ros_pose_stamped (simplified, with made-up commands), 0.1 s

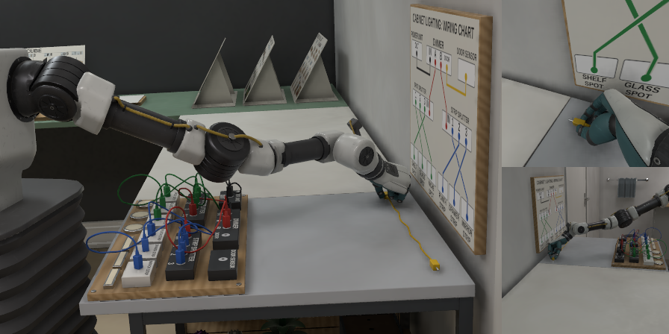R 502 -761 834, 59 19 -78, 31 -95 0, 1, tips 17 34 124, 16 57 125, 7 44 71, -10 40 63, -21 39 57. Base. Camera -1212 -879 1363, 93 25 -25, 24 -97 -6
pose: {position: {x: 0.5022, y: -0.7610, z: 0.8337}, orientation: {x: -0.933, y: -0.147, z: -0.324, w: 0.050}}
gripper: {position: 0.0012}
thumb: {thumb_x: 0.0165, thumb_y: 0.0340, thumb_z: 0.1244}
index: {index_x: 0.0160, index_y: 0.0568, index_z: 0.1254}
middle: {middle_x: 0.0066, middle_y: 0.0436, middle_z: 0.0714}
ring: {ring_x: -0.0096, ring_y: 0.0400, ring_z: 0.0633}
little: {little_x: -0.0209, little_y: 0.0393, little_z: 0.0571}
base: {forward: 0.0000, left: 0.0000, turn_left: 0.000}

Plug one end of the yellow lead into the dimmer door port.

pose: {position: {x: 0.5045, y: -0.7597, z: 0.8583}, orientation: {x: -0.935, y: -0.148, z: -0.319, w: 0.048}}
gripper: {position: 0.0000}
thumb: {thumb_x: 0.0165, thumb_y: 0.0482, thumb_z: 0.1198}
index: {index_x: 0.0190, index_y: 0.0427, index_z: 0.1203}
middle: {middle_x: 0.0060, middle_y: 0.0437, middle_z: 0.0692}
ring: {ring_x: -0.0097, ring_y: 0.0404, ring_z: 0.0611}
little: {little_x: -0.0204, little_y: 0.0392, little_z: 0.0559}
base: {forward: 0.0000, left: 0.0001, turn_left: 0.000}
